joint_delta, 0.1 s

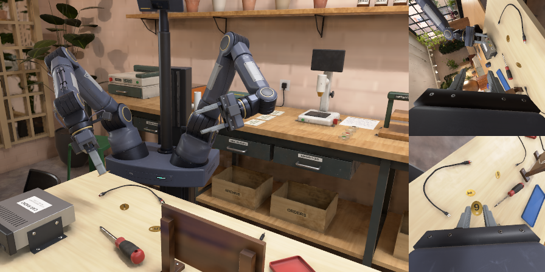R joints -1 37 27 89 -12 45 82, 522 21 117, 15 52 -84, 79 45 42, 28. L joints 1 -4 -42 111 59 82 -52, 387 295 259, 57 -79 -23, 18 40 -90, 50. Torso joints 483. Camera 1319 574 516, -92 -27 -30, -28 96 1

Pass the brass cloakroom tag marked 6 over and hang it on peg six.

R532508546499517502417498 L490541505489517513403500
